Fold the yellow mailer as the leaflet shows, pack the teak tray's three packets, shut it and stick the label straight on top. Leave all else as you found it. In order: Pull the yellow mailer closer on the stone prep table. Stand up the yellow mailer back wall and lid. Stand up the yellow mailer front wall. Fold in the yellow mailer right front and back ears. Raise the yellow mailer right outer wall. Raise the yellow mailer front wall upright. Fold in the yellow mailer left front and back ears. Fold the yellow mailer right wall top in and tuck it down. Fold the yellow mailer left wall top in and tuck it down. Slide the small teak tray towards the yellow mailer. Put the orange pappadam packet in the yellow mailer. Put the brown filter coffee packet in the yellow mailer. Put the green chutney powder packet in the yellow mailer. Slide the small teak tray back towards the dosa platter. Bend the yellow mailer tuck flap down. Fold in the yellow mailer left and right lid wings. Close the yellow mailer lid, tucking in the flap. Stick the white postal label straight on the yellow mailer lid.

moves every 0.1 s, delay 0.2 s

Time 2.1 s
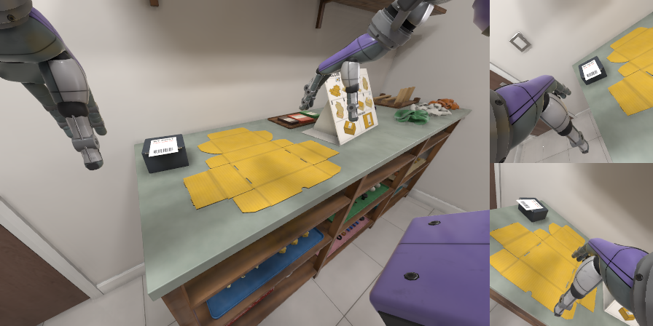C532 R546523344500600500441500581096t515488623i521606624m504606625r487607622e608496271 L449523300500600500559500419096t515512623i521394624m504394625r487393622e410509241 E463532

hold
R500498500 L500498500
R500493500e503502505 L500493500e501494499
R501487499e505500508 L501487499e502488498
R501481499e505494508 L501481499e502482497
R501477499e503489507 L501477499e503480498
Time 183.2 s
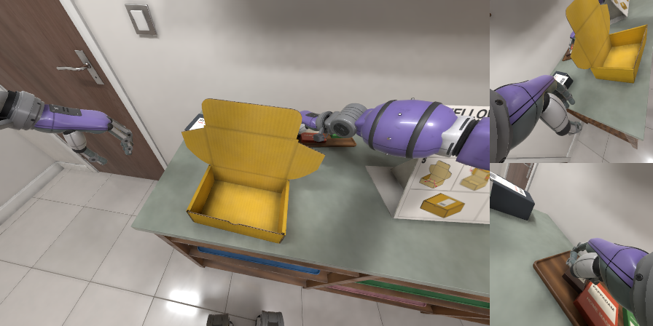C550 R547602371487596525457472586000t533578595i529610621m506540564r490537558e604539278 L420573318500600500423500436039t515480624i521426625m504426625r487425622e374532236 E500550

R504488490498508499500
hold
hold
hold
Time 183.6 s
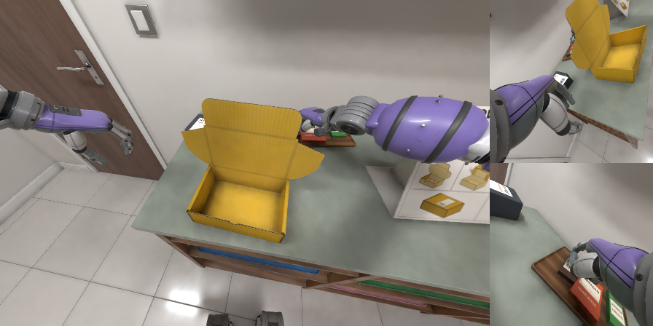C550 R550596365492597523470476592000t533578595i529610621m506540564r490537558e607538275 L420573318500600500423500436039t515480624i521426625m504426625r487425622e374532236 E500550

Rt501493508i499503498m500500504r500500501
Rt500465528i497509495m500506525r500498511
Rt492424529i494516489m499534547r499514542
Rt485407509i494515488m498578541r498557555
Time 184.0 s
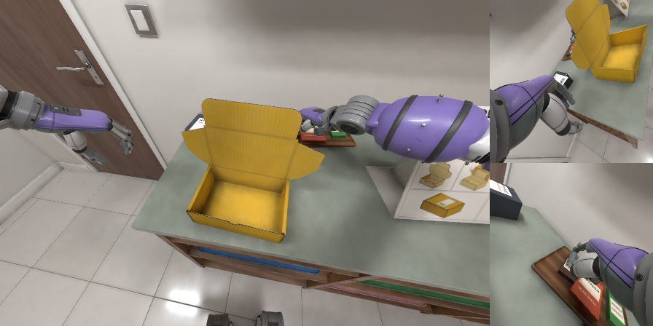C550 R550596365492597523470476592000t533574600i528611620m506540567r490537559e607538275 L420573318500600500423500436039t515480624i521426625m504426625r487425622e374532236 E500550

Rt485422488i496511491m499579520r498590533
Rt491455482m500552498r499577504
Rt497480487m500519494
Rm500509495r500514493
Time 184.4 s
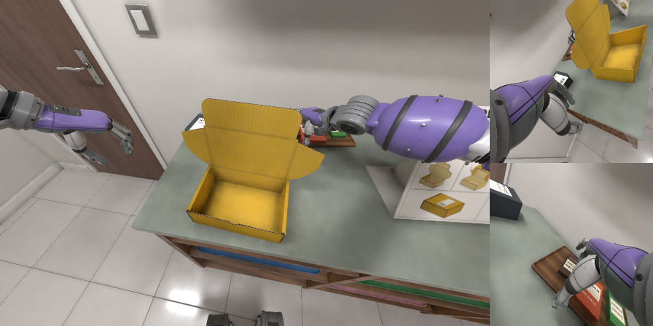C550 R550596365492597523470476592096t519475616i522629608m504616615r488606616e607538275 L420573318500600500423500436039t515480624i521426625m504426625r487425622e374532236 E500550

Rr500505497
hold
Rt499500498r500501499
R503500503499502500500t498504503i499496504m500497504r500496504
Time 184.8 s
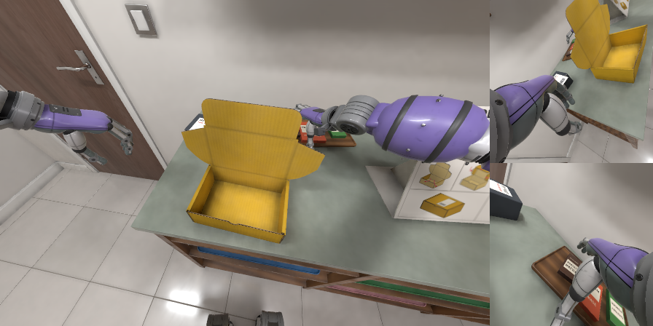C550 R550596365492597523470476592096t517464608i522630607m504630608r488630605e607538275 L420573318500600500423500436039t515480624i521426625m504426625r487425622e374532236 E500550

R511499512496507499500t498510507i499490508m500491508r500490508
R519499520493511499500t499512509i500488509m500488510r500488509
R523499524492513499500t500505504i500497501m500499500r500495504
R525499524492514499500t500496497i500500499m500501499
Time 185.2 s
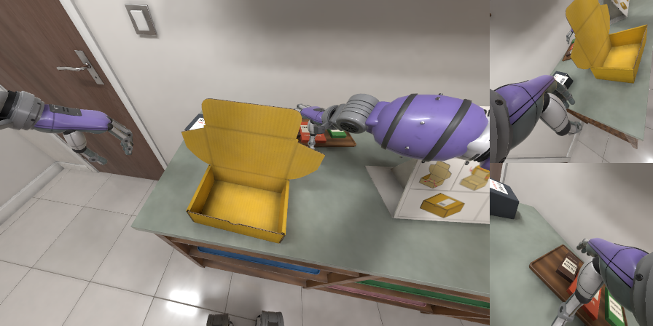C550 R553596368494598520476479595096t515470612i521623613m504624614r488624610e605537278 L420573318500600500423500436039t515480624i521426625m504426625r487425622e374532236 E500550

R524498524492514499500t500498499i500498502m500497502r500499501
R524498525491514498500i500498503m500495504
R524500526491514498500t500503502i500497503
R522500522493512498500t500504502i500498501r500499501
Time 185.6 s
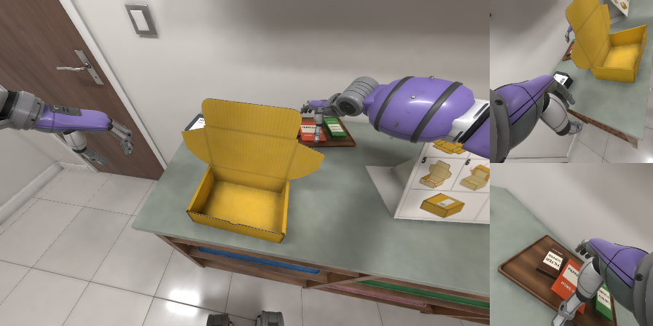C550 R563595378498600509494491599096t515471613i521620615m504621616r488620614e598536285 L420573318500600500423500436039t515480624i521426625m504426625r487425622e374532236 E500550

R513500513496507499500t500506503i500494502m500497501
Rt500500499i500499500m500499500
Rt500502501i500499501
Rt500510504i500496502m500497501
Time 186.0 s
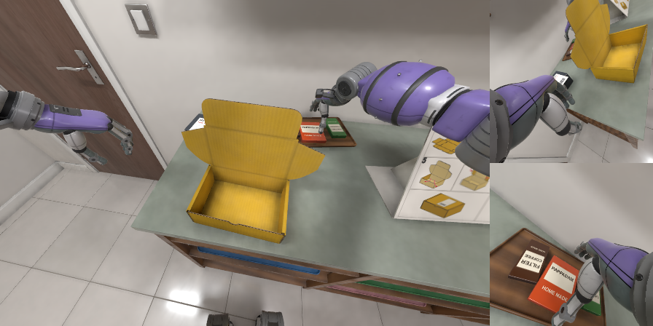C550 R570595385500600499508501600096t515476616i521615618m504617618r488619615e591536290 L420573318500600500423500436039t515480624i521426625m504426625r487425622e374532236 E500550

R500504501t500498499i500503498m500502499r500501499
R498518503500499500500t500496498e494505503
R496529504500498500500
R497530503
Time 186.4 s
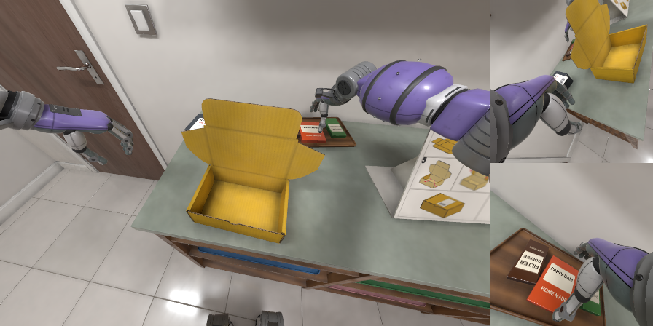C550 R570596385500600500508500600096t515479617i521615618m504617618r488619614e590537290 L420573318500600500423500436039t515480624i521426625m504426625r487425622e374532236 E500550

R499523501
R500515500
R500510500
R500507500
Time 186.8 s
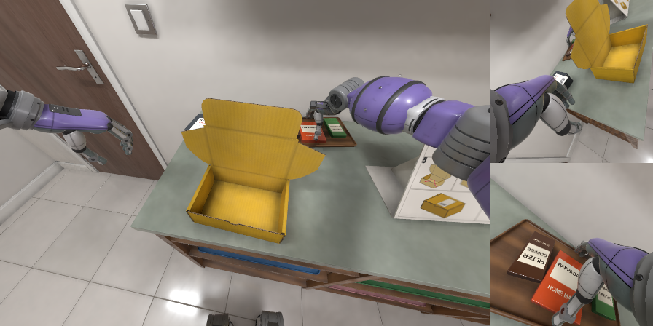C550 R569607386500600499506501600096t515475615i521619616m504619617r488619614e587541291 L420573318500600500423500436039t515480624i521426625m504426625r487425622e374532236 E500550

R500506499
R500503500
hold
hold
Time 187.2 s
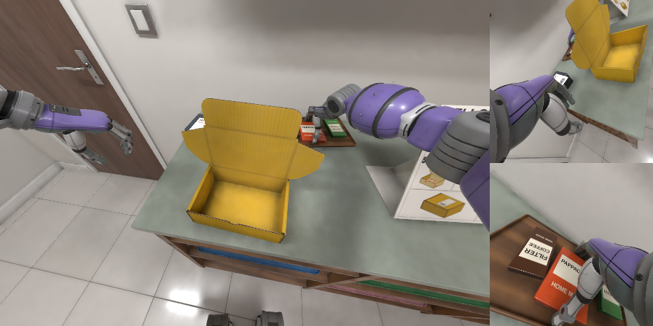C550 R569610386500600500506500600096t515475615i521619616m504619617r488619614e587543291 L420573318500600500423500436039t515480624i521426625m504426625r487425622e374532236 E500550

R500500500t500502502i500497502m500497503r500496503
Rt500509506i500492506m500491506r500490506
Rt500511507i500489507m500488507r500488507
Rt500502502i500489507m500493504r500495503
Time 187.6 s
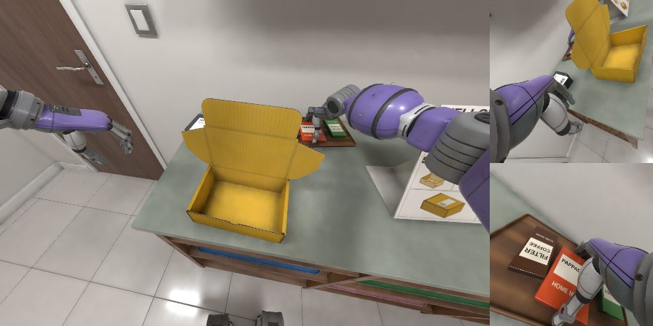C550 R569610386500600500506500600096t515477617i521616618m504616620r488615617e587543292 L420573318500600500423500436039t515480624i521426625m504426625r487425622e374532236 E500550

Rt500504500i500498500m500500499
Rt500515503i500495500m500499498r500498500
Rt500525506i500491502m500496499r500497501
Rt500521505i500489503m500494501r500495501
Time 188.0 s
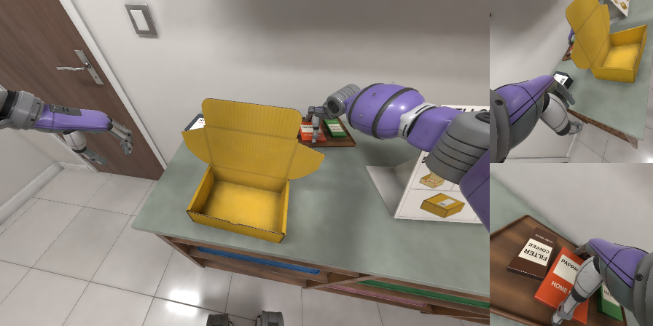C550 R569610386500600500506500600096t516480619i521613620m504613621r488612619e587543291 L420573318500600500423500436039t515480624i521426625m504426625r487425622e374532236 E500550

Rt499520505i500485505m500490503
Rt499521505
Rr500496501
Rt499522505
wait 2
R500491499
R501480498
R505466491500497500500
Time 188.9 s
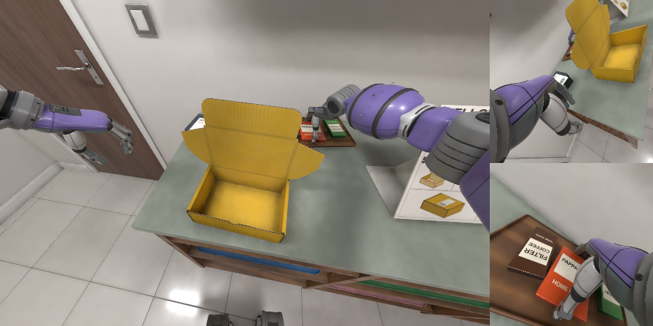C550 R569610386500600500506500600096t515483620i521612620m504612622r487612619e587542291 L420573318500600500423500436039t515480624i521426625m504426625r487425622e374532236 E500550

R509461481500493500500
R513459470500489500500e538477474
R513464462500485500500e539480468
R510472459499482500500e536486465
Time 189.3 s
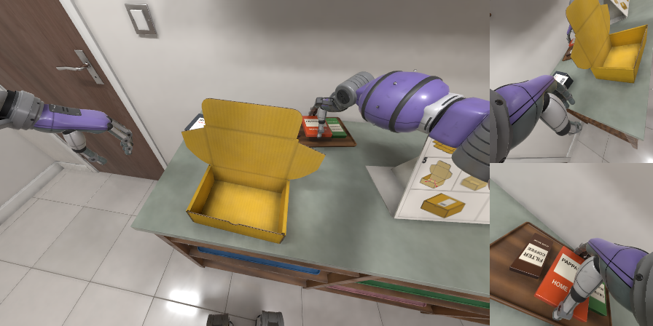C550 R571597381500600500500500600096t516482620i521612620m504612622r487612619e598535285 L420573318500600500423500436039t515480624i521426625m504426625r487425622e374532236 E500550

R505481460499480501500e530493466
R502487460499479501500e525496470
R502488461499479501500e522496469
R501489462499480500500t498521504r501496501
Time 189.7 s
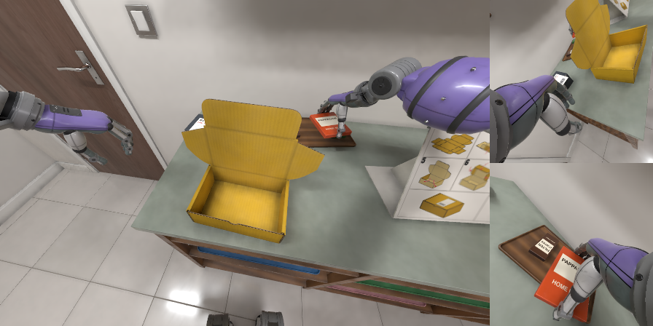C550 R575587364500600501475500597096t516482620i521612620m504612622r487612619e611531271 L420573318500600500423500436039t515480624i521426625m504426625r487425622e374532236 E500550

R501489462500480500500
R501490462499480500500
R502489461499479501500
R501490461499479501500
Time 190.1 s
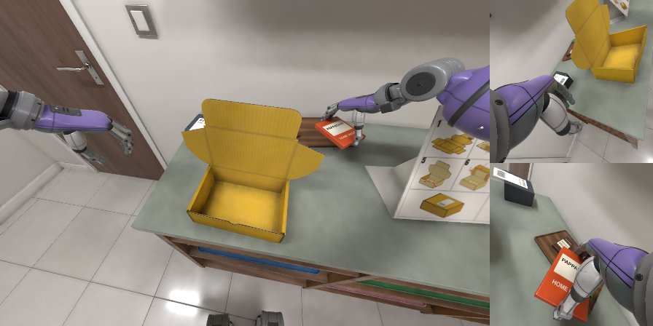C550 R575582349501600501449500586096t515483620i521612620m504612622r488612619e618530259 L420573318500600500423500436039t515480624i521426625m504426625r487425622e374532236 E500550

R500490459499479501500
R499491456499479500500
R497493453499480500500
R495496449500481500500
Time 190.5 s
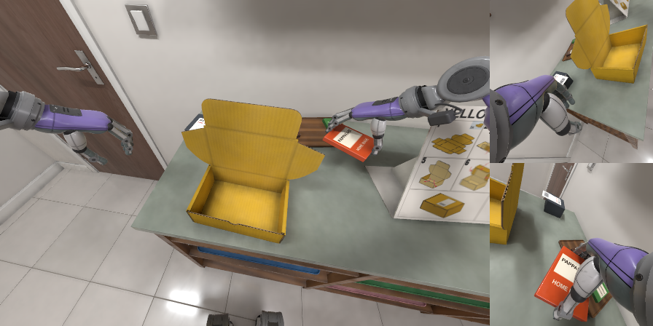C550 R575578333500600500426500568096t515483620i521612620m504612622r488612618e622530248 L420573318500600500423500436039t515480624i521426625m504426625r487425622e374532236 E500550

R492500445499483501500
R489503443499485501500
R487505443499486500500
R483506445499486500500
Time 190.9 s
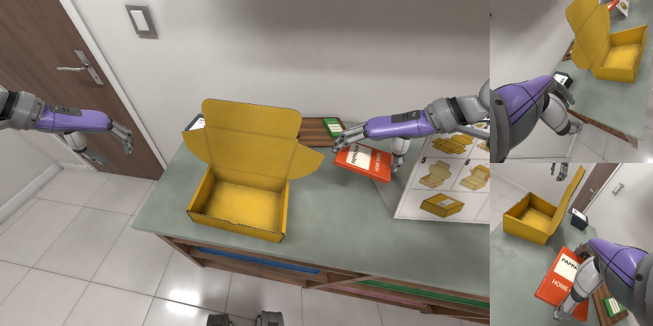C550 R573577312500600501412500547096t515483620i521612620m504612622r488612618e625529233 L420573318500600500423500436039t515480624i521426625m504426625r487425622e374532236 E500550

R476505450499487501500e501499474
R464505467499490501500e501502497
R451505484499493500500
R444503501
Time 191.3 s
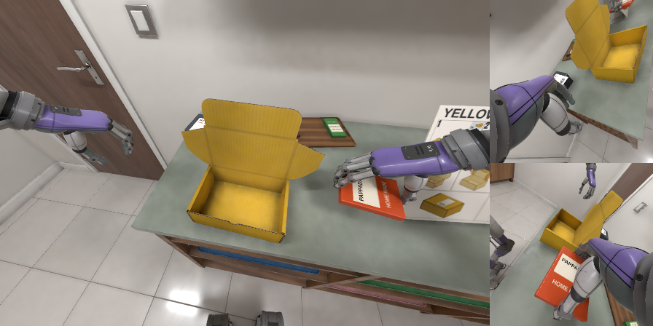C550 R565579290500600501405500530096t515483620i521612620m504612622r488612618e626528223 L420573318500600500423500436039t515480624i521426625m504426625r487425622e374532236 E500550

R442503508
R443502510500499501500e488505560
R442502510e481502564
R442502511501499501500e474501565
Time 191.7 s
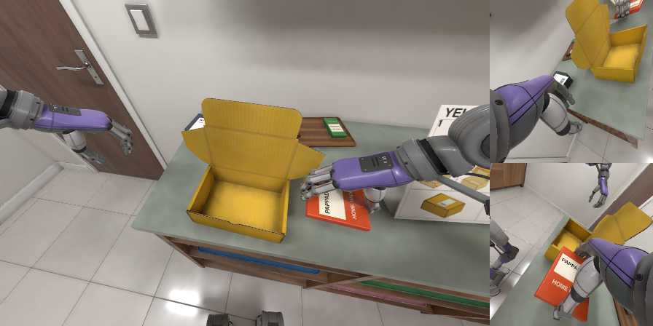C550 R543580291501600500403501526096t515483620i521612620m504612622r488612618e623530244 L420573318500600500423500436039t515480624i521426625m504426625r487425622e374532236 E500550

R444503511e469505561
R442503511500499501500e464504560
R443504512
R446510517501499500500
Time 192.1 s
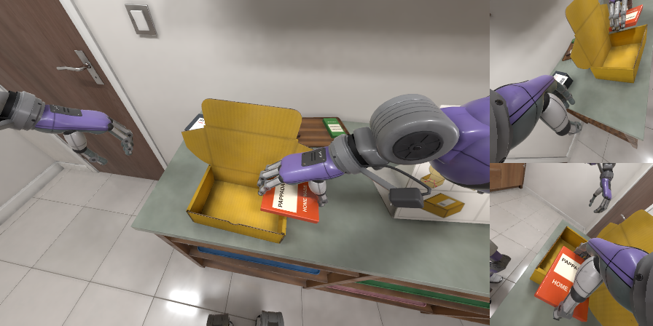C550 R519582295500600500403501525096t515483620i521612620m504612622r488612618e611532271 L420573318500600500423500436039t515480624i521426625m504426625r487425622e374532236 E500550

R452515519
R471512514t497519504i499485505m501491502r500495502
hold
R500500502
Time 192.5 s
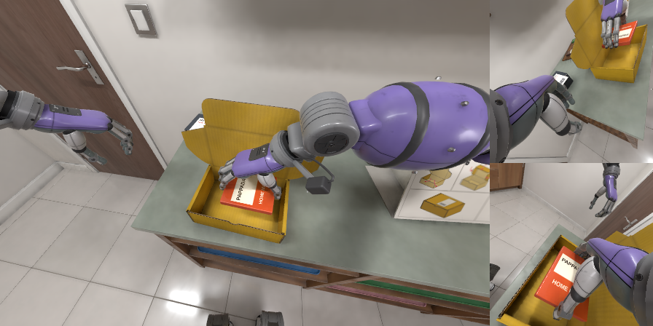C550 R498587301501600500403501523096t515483620i521612620m504612622r488612619e595535287 L420573318500600500423500436039t515480624i521426625m504426625r487425622e374532236 E500550

hold
R500503501
R500519501t499520504m500492501r501494502
R500536500
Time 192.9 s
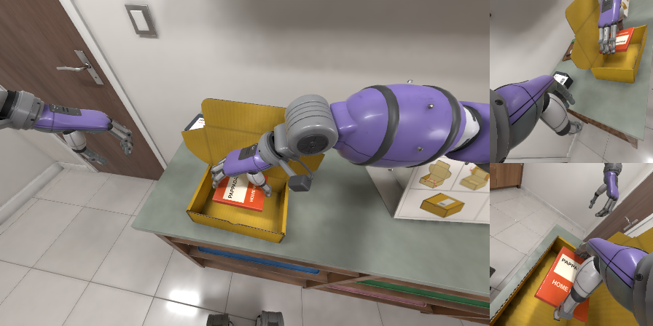C550 R498587302500600500403500523096t515483620i521612621m504612622r488612619e595536287 L420573318500600500423500436039t515480624i521426625m504426625r487425622e374532236 E500550

R500542500e498521498
R500539500e498519498
R500530500e498514498
R500524499
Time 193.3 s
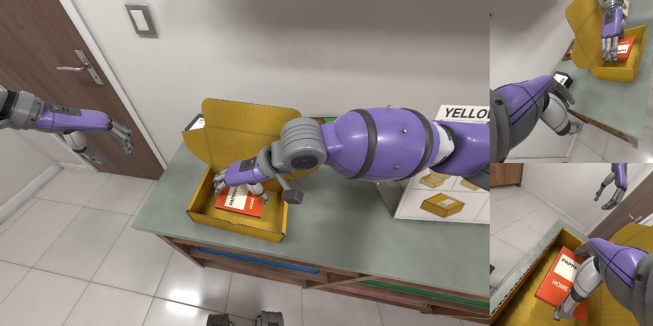C550 R497600302500600500403500523096t515483620i521612621m504612622r488612619e594543286 L420573318500600500423500436039t515480624i521426625m504426625r487425622e374532236 E500550

R500515500
R500511500t499515503i499489503m500494501r500495502
R500505500t500505501i500496501m500498500r500498501
Rt500499500i500501500m500501500r500501500
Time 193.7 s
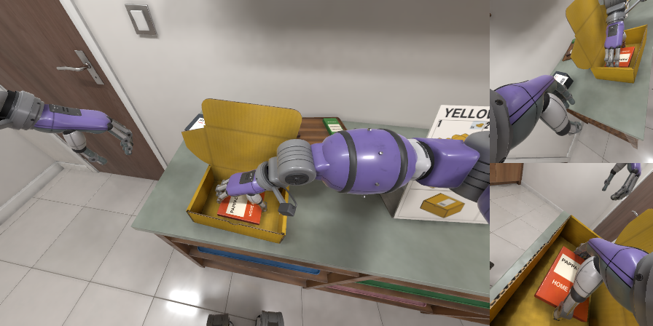C550 R497610302500600500403500523096t515483620i521612620m504612622r488612619e593548286 L420573318500600500423500436039t515480624i521426625m504426625r487425622e374532236 E500550

Rt499498499i500501500m500501499r500501499
Rt499498499i500501500m500501499r500501498
Rt499498498i500501498m500502498r500502498
Rt500497498i500502498m500503498r500503498
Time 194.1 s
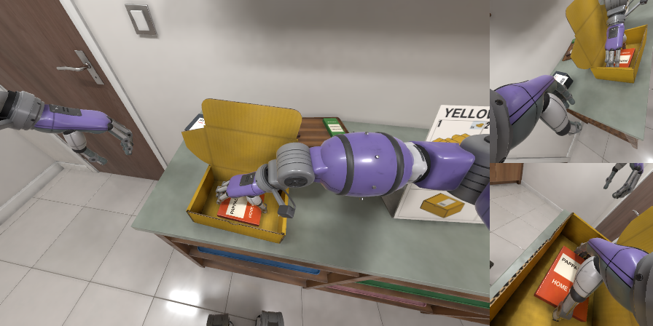C550 R497610302500600500403500523096t516480619i521615619m504614621r488614618e593548286 L420573318500600500423500436039t515480624i521426625m504426625r487425622e374532236 E500550

Rt499498498
Rr500503498
Rt500499500
hold
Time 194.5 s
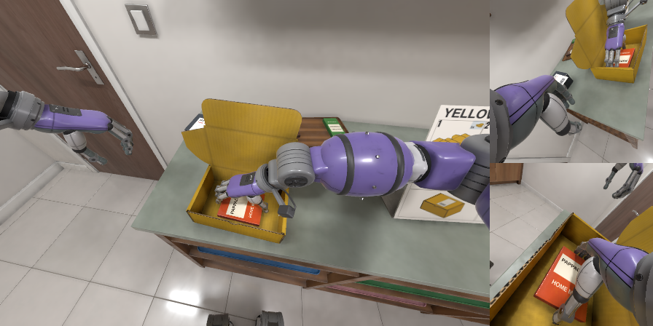C550 R497610302500600500403500523096t515478617i521617618m504617619r487616616e593548286 L420573318500600500423500436039t515480624i521426625m504426625r487425622e374532236 E500550

hold
R500489500
R500476500
R500462499
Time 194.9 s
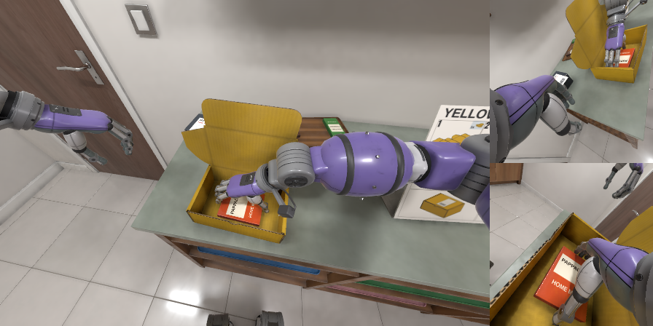C550 R498610302500600500403500523096t515477617i521617617m504617619r487618615e594547286 L420573318500600500423500436039t515480624i521426625m504426625r487425622e374532236 E500550

R500453498
R499448498e502470504
R503451497e504470501
R521467494e520479486
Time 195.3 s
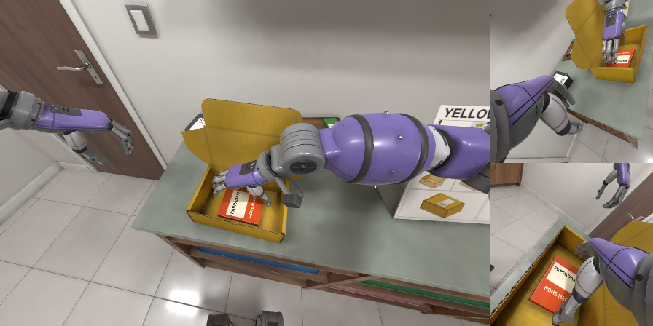C550 R497593302500600501403500523096t515477617i521617617m504617619r487618615e595538287 L420573318500600500423500436039t515480624i521426625m504426625r487425622e374532236 E500550

R542486491e538492467
R554496488499501500500e546496454
R557498487e544496447
R555498488500501500500e538496444
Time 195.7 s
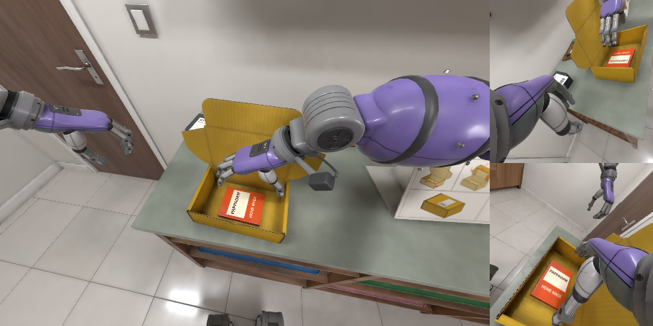C550 R508582299500600501403500524096t515477617i521617617m504617619r487618615e607532276 L420573318500600500423500436039t515480624i521426625m504426625r487425622e374532236 E500550

R555498489500501500500e535496439
R555499488
R556498488
R555498488499501499500
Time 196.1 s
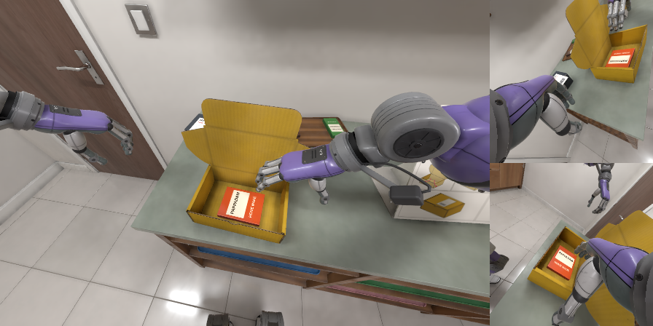C550 R531581294499600501403499525096t515477617i521617617m504617619r487618615e622530251 L420573318500600500423500436039t515480624i521426625m504426625r487425622e374532236 E500550

R555498489
R556498493499502499500
R555497501499504500500
R544497520499509500500
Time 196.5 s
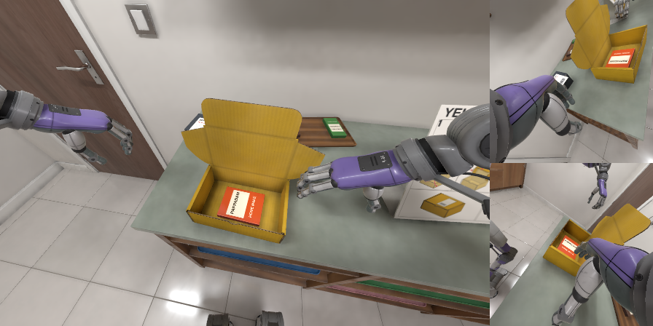C550 R553579289500600501403500526096t515477617i521617617m504617619r487618615e626528227 L420573318500600500423500436039t515480624i521426625m504426625r487425622e374532236 E500550

R532496538500513499500
R521496550500515499500
R515495555500515499500
R511496556500516499500
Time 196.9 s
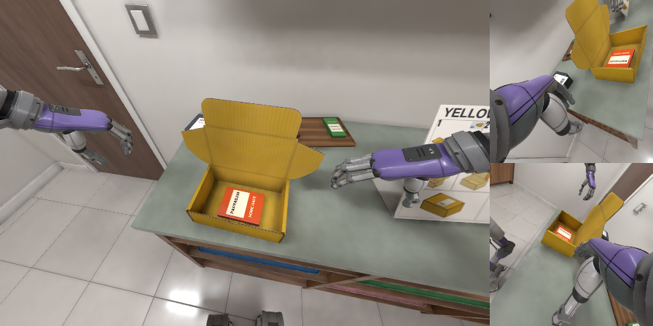C550 R570578299500600500408499539096t515477617i521617617m504617619r487618615e626528228 L420573318500600500423500436039t515480624i521426625m504426625r487425622e374532236 E500550

R509497557500517499500
R504501556501517500500e492499540
R499504556501517500500
R495508557501518499500
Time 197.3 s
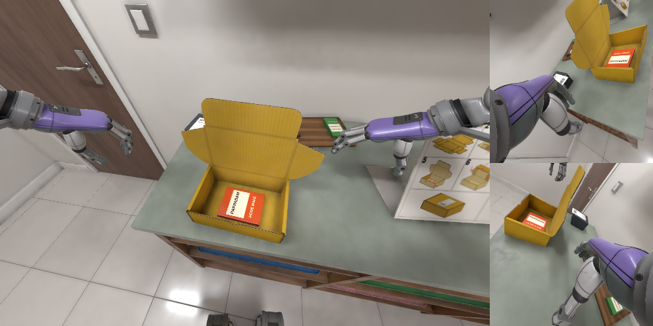C550 R574576321500600499419500558096t515477617i521617617m504617619r487618615e624529244 L420573318500600500423500436039t515480624i521426625m504426625r487425622e374532236 E500550

R491512555500518499500
R489513556501518499500
R488513556501517500500
R486514554501517500500e474502541
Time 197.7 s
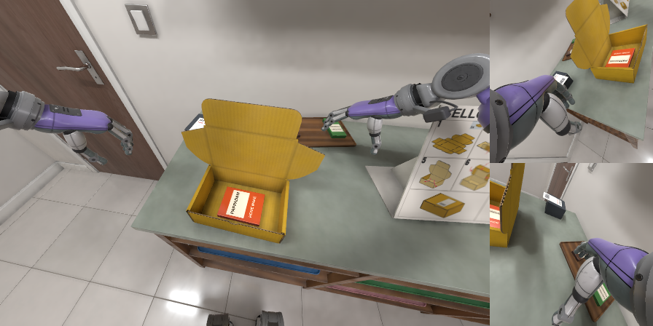C550 R572580343500600499436501576096t515477617i521617617m504617619r487618615e617530261 L420573318500600500423500436039t515480624i521426625m504426625r487425622e374532236 E500550

R482514552501516499500t500501500r500499501
R476515551502515499500i500499501
R471516547502513499500t500502501i500498502m500498502r500498502
R466516543501511499500t500505502i500497501m500498500r500498501
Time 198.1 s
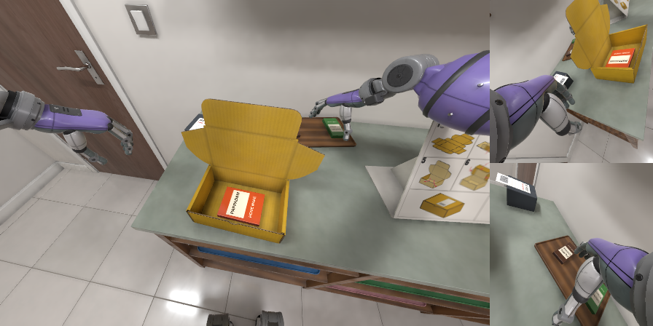C550 R566585365500600499455501589096t515477617i521617617m504617619r488618615e605532278 L420573318500600500423500436039t515480624i521426625m504426625r487425622e374532236 E500550

R463516541501509499500t500501500i500497501m500498501r500497501
R461516540501509500500t500502501i500496502r500498501e447506534
R463515537501508500500t500509503i500493503m500497501
R476509524502505499500t500519505i500488504m500494501
